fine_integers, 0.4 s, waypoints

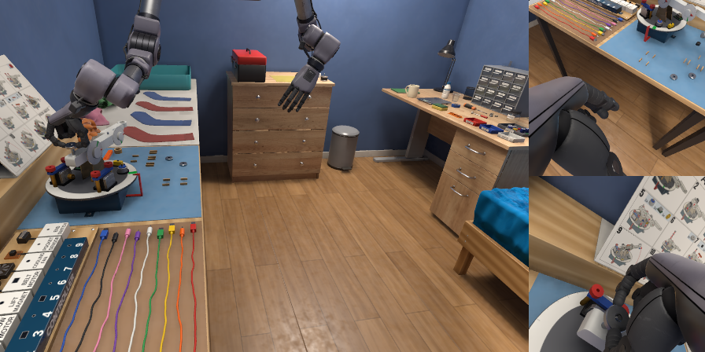R 448 -476 196, -6 1 -100, -34 -94 2, 14, tips 15 25 109, 22 65 109, 5 44 67, -12 41 59, -27 38 54. L 180 211 269, -53 -26 -81, -77 55 32, 96, tips 15 12 123, 26 -105 124, 5 -106 125, -16 -106 122, -40 -102 103. Base. Camera 1364 -141 568, -86 20 -46, 20 98 5
44751,-47580,19575,30877,-5474,-978,1394,1483,2517,10855,2250,6459,10922,500,4364,6712,-1153,4097,5936,-2729,3828,5408,17982,21078,26853,12498,-21783,-481,9600,1504,1199,12309,2592,-10543,12443,500,-10620,12530,-1612,-10634,12168,-3973,-10203,10318,0,0,0

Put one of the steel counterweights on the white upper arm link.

44739,-47580,17939,30883,-5465,-964,0,1684,2817,10756,2250,6159,10922,500,4364,6612,-1153,4197,5836,-2729,3928,5308,17986,21071,26852,12498,-21783,-480,9600,1500,1194,12310,2592,-10540,12445,500,-10616,12531,-1612,-10633,12168,-3972,-10201,10319,2,-2,0
